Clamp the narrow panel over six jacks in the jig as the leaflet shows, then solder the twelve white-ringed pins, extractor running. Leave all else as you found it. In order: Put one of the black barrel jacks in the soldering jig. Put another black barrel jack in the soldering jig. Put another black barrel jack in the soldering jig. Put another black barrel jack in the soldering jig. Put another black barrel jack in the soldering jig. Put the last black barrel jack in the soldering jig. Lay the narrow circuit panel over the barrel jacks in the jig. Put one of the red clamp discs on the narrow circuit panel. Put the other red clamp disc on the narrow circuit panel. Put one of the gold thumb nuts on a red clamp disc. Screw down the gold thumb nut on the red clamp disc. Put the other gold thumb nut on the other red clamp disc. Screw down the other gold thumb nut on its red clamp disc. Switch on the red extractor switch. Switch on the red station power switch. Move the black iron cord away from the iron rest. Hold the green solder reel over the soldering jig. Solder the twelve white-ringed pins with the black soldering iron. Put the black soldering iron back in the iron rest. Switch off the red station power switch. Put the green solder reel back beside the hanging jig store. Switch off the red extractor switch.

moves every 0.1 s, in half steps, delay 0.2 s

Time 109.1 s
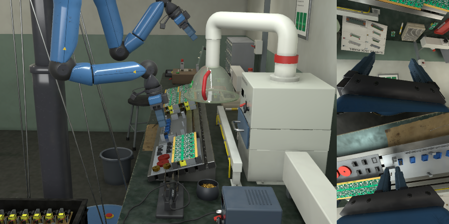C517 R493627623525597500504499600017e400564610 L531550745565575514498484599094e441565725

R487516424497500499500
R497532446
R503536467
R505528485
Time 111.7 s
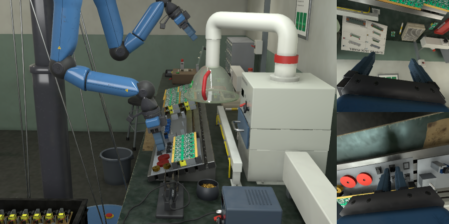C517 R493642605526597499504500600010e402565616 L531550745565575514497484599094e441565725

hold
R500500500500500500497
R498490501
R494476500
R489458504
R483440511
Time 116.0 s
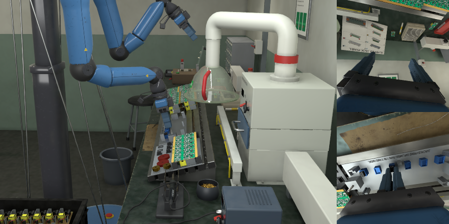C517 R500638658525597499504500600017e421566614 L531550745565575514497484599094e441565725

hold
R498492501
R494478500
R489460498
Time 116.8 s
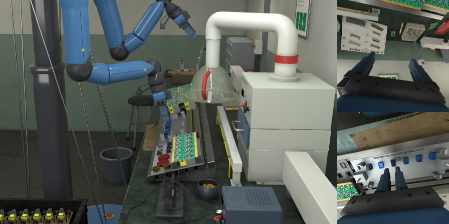C517 R497628656525597500504499600017e416566611 L531550745565575514497484599094e441565725

R487502400
R486502397497500499500
R485502395
R485502395
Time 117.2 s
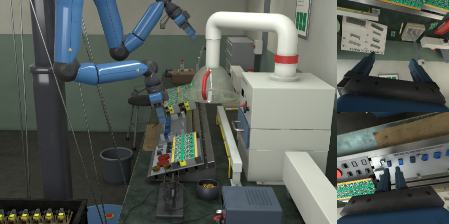C517 R494627635525597500504499600017e404565608 L531550745565575514498484599094e441565725

R487502394
R487504394
R486504397
R490512408
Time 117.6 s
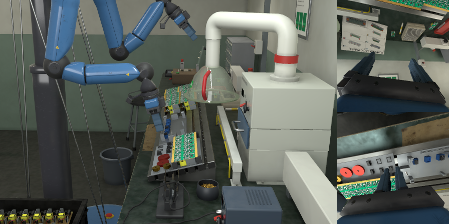C517 R491628612525597500504499600017e397564614 L531550745565575514497484599094e441565725

R498528430
R505536456
R506532481
R504520494
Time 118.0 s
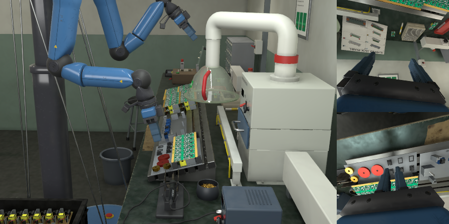C517 R490633596526597499504500600017e400564619 L531550745565575514497484599094e441565725

hold
R500500500499500498500
hold
hold
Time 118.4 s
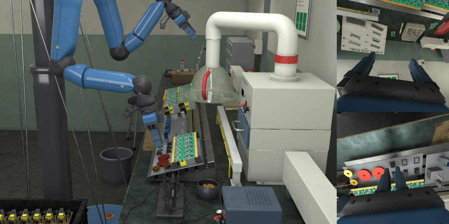C517 R491635596526597499504500600017e400564619 L531550745565575514497484599094e441565725

hold
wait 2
R503506501
R506516500
R508524499
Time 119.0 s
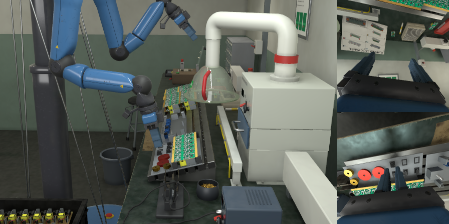C517 R491636596526596499504500600017e401564619 L531550745565575514497484599094e441565725

R508528499
R506522500
R504514501
hold
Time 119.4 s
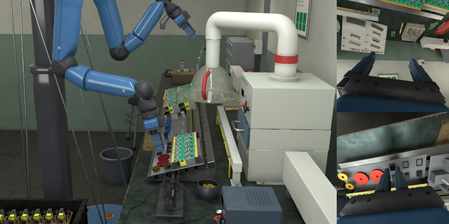C517 R493641596526597499504500600017e403565618 L531550745565575514497484599094e441565725

hold
hold
hold
R499500498500502500490
hold
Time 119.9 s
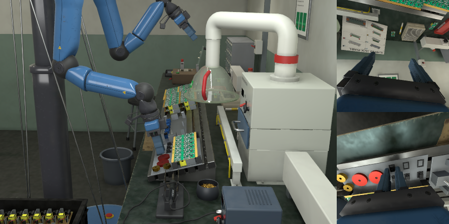C517 R493642596526596499504500600017e403565618 L531550745565575514497484599094e441565725

R500500500
hold
R498496501
R496482499500500500497
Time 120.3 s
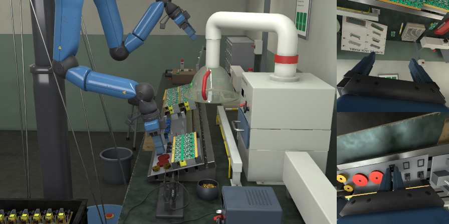C517 R493642596526596499505500600009e403565618 L531550745565575514497484599094e441565725

R492466501
R486446509
R485436523
R492454550
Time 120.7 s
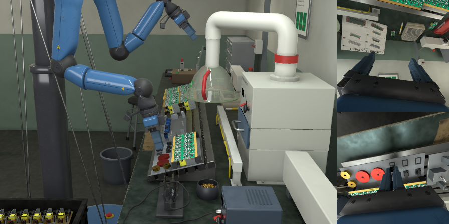C517 R491633597526596498505500600009e400564619 L531550745565575514497484599094e441565725

R503478580
R508492599
R511496607
R514498610
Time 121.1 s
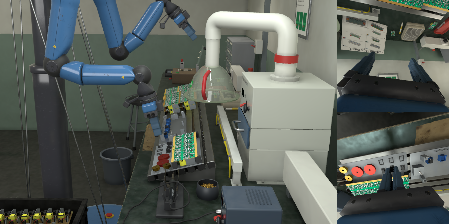C517 R491628612526597498505501600009e396563614 L531550745565575514497484599094e441565725

R515498612
R511498613
R512498615503498501500
R513498612
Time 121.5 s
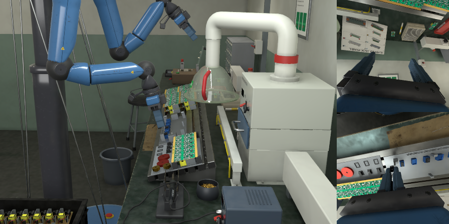C517 R493628636526596498505501600009e404565607 L531550745565575514497484599094e441565725

R515498612503500501500
R513498612
R511498613
R511498613
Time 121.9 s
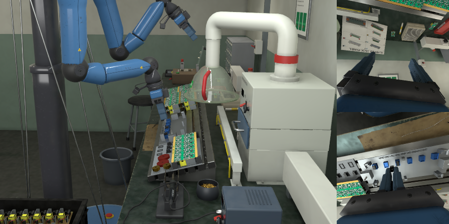C517 R496627660526597498505501600009e418566612 L531550745565575514497484599094e441565725

R512498610
R514504597
R513510578
R511518547
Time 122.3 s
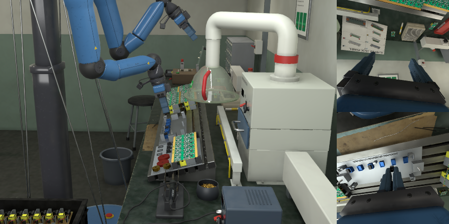C517 R498628686525597498505501600009e430565625 L531550745565575514497484599094e441565725

R506520517
R503514503
hold
hold
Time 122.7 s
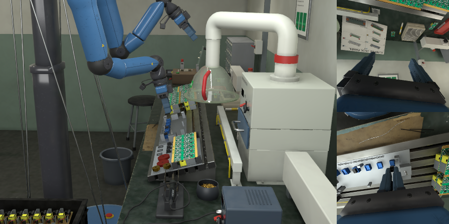C517 R500631690525597499505500600009e434564630 L531550745565575514497484599094e441565725

hold
hold
hold
hold
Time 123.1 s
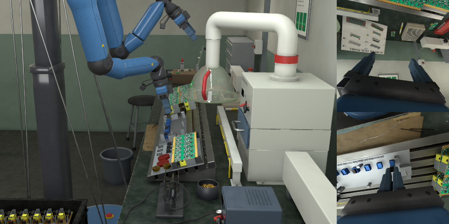C517 R500631690525597499504500600009e434564630 L531550745565575514497484599094e441565725

R501506497
R502514499
R504522501
R506524500
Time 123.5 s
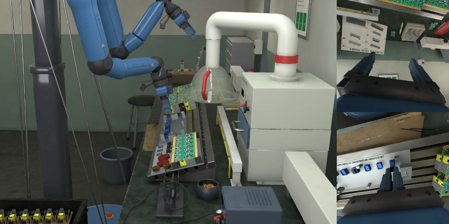C517 R500634690525597499504500600009e434564630 L531550745565575514497484599094e441565725

R506520498
R502514499
R502510499
R502508499
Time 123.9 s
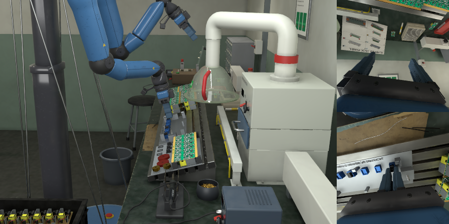C517 R501637690525597499504500600009e435563632 L531550745565575514497484599094e441565725

hold
hold
R502500499
hold
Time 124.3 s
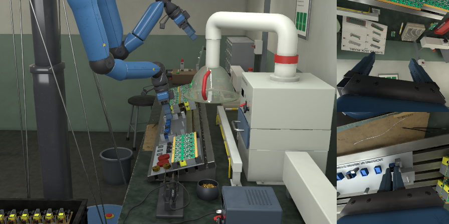C517 R501638690525597499504500600009e435563632 L531549745565575514497484599094e441565725

hold
hold
R500500500500500500500
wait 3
R500500500500500500508
hold
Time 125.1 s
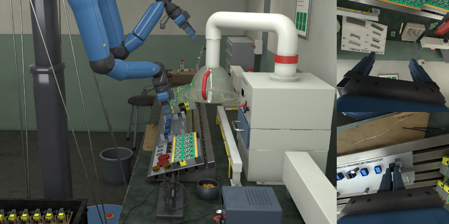C517 R501638690525597499504500600009e435563632 L531550745565575514497484599094e441565725

hold
hold
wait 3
R498490501
R496476501
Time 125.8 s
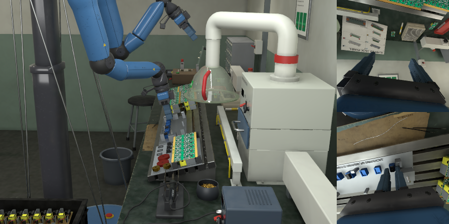C517 R501638690525597499504500600017e435563632 L531550745565575514497484599094e441565725

R490460497
R485448488
R487456464
R493476434
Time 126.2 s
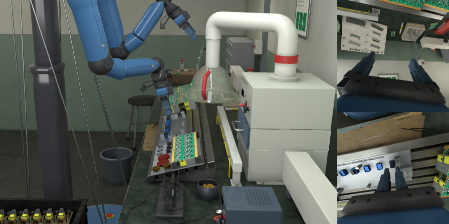C517 R499630689525597499504500600017e433564629 L531550745565575514497484599094e441565725

R495492410
R497498397
R497500393
R498500394
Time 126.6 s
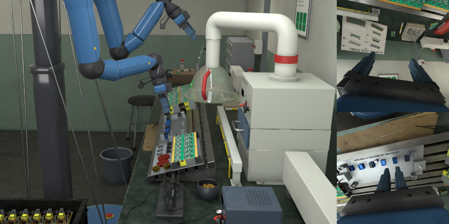C517 R498627668525597500504499600017e424566618 L531550745565575514498484599094e441565725

R498498394499500498500
R500498394
R499500392497500499500
R497500393
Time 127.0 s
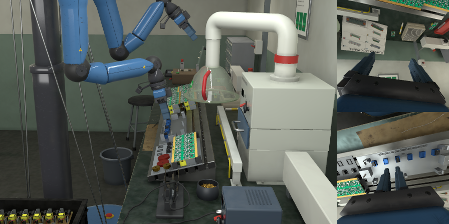C517 R498626648525597500504499600017e413566610 L531550745565575514498484599094e441565725

R498500394
R499502396
R503512409
R507528431
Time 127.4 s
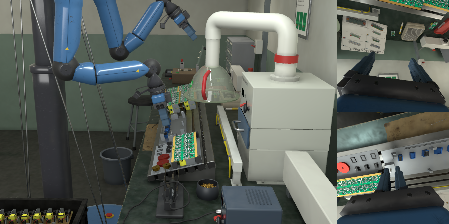C517 R498626624525597500504499600017e404565611 L531550745565575514498484599094e441565725

R508534459
R509530484
R507518495
hold
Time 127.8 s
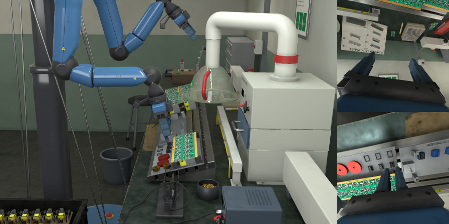C517 R499633615525597499504500600017e405565613 L531550745565575514497484599094e441565725

R500500500
hold
R500500500
hold
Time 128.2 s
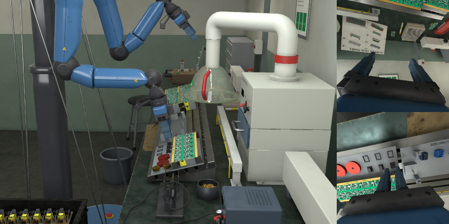C517 R500633614526597499504500600017e406565613 L531550745565575514497484599094e441565725

hold
R503508501499500498500
R504516501
R504522501
R506526500
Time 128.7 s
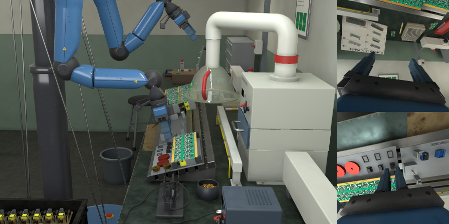C517 R500635615526596499504500600017e406565613 L531550745565575514497484599094e441565725

R506522500
R504514501
R502506499
hold
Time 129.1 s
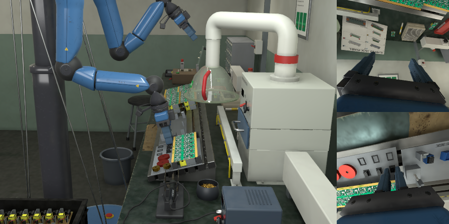C517 R502640615526596499504500600017e408566613 L531550745565575514497484599094e441565725

hold
hold
R498500501500500500490
hold
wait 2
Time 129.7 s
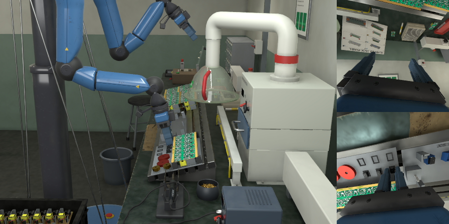C517 R501640614526596499504500600017e408566613 L531550745565575514497484599094e441565725

hold
hold
R498492501500500500497
R494476500
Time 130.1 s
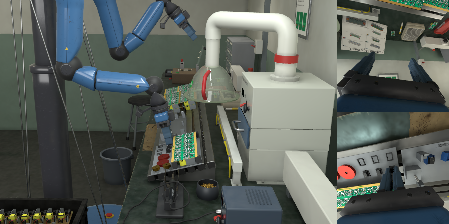C517 R501640615526596499504500600009e408566613 L531550745565575514497484599094e441565725

R489456504
R484440508
R484444527
R491464557
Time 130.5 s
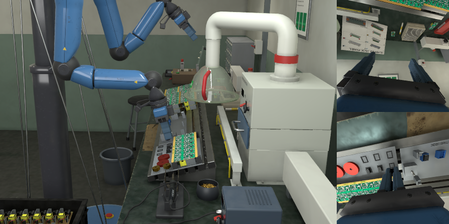C517 R499630616527596498504500600009e404565613 L531550745565575514497484599094e441565725

R496486582
R499496598
R502502606
R503502607503500501500
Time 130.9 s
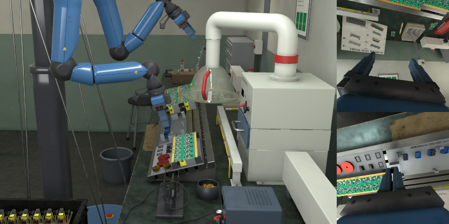C517 R497627632526596498504501600009e406565609 L531550745565575514497484599094e441565725

R501502608
R498500607
R500500606
R500502606
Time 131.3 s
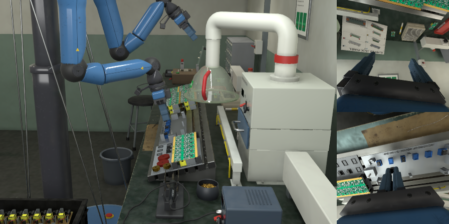C517 R497627655526596498504501600009e416566611 L531550745565575514497484599094e441565725

R502506599
R505512583
R506518557
R506520528
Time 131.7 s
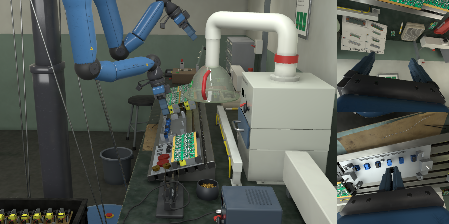C517 R498628676526597498504501600009e426566620 L531550745565575514497484599094e441565725

R505516507
hold
hold
R500500500
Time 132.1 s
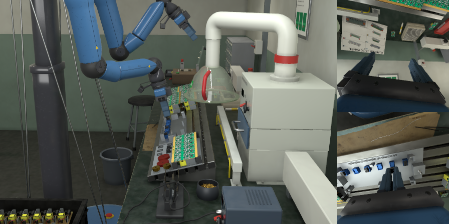C517 R498632680526597499504500600009e428565623 L531550745565575514497484599094e441565725

hold
hold
hold
hold
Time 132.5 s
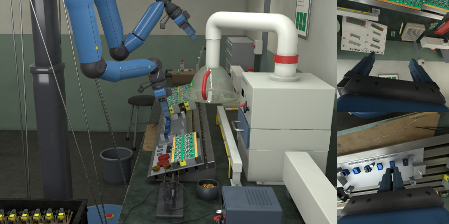C517 R499632680526597499504500600009e428565623 L531550745565575514497484599094e441565725

R502506499
R504514499501500502500
R504520501
R504524501
R504520501
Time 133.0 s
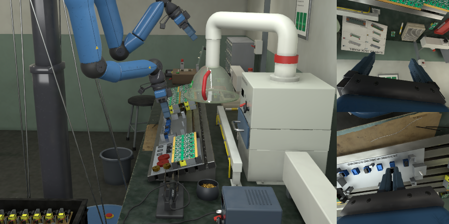C517 R499634680525597499504500600009e429565624 L531550745565575514497484599094e441565725

R504512499
R502508499
R502510499
hold
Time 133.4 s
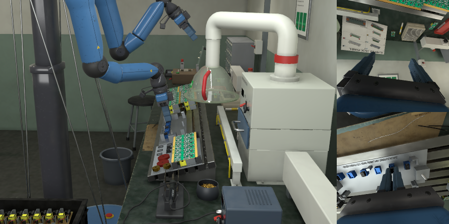C517 R500638680525597499504500600009e430565624 L531549745565575514497484599094e441565725

hold
hold
R504508499
R503506497
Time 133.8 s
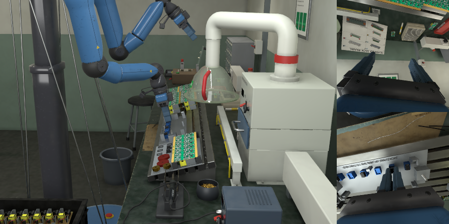C517 R500638680525597499504500600009e430565624 L531549745565575514497484599094e441565725

hold
R506506498
hold
R506506500
R504506501
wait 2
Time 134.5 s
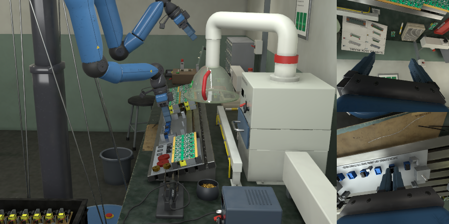C517 R500638680525597499504500600009e430565625 L531549745565575514497484599094e441565725

R503506501
hold
R502508499
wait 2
R503506497
hold
R504506499
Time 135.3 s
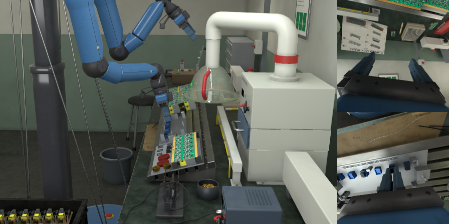C517 R500638680525597499504500600009e430565624 L531549745565575514497484599094e441565725

hold
hold
hold
hold
hold
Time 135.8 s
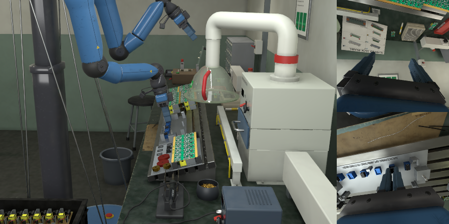C517 R500638680525597499504499600009e430565624 L531549745565575514497484599094e441565725

R505506496
hold
R508506497
R508504499
R507504502
hold
R505506502
R503506503
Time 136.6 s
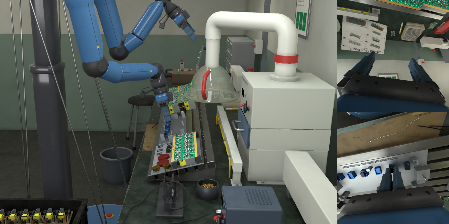C517 R500638680524597499504500600009e431565625 L531549745565575514497484599094e441565725

hold
R503506501
R500506500
R502506499
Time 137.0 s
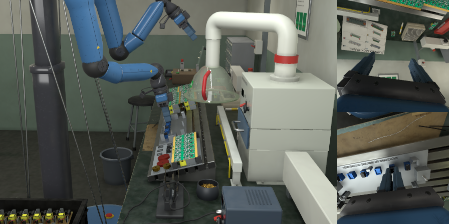C517 R500638680525597499504500600009e430565625 L531549745565575514497484599094e441565725

R501506497
R503506497
hold
R504502499
R504502501
hold
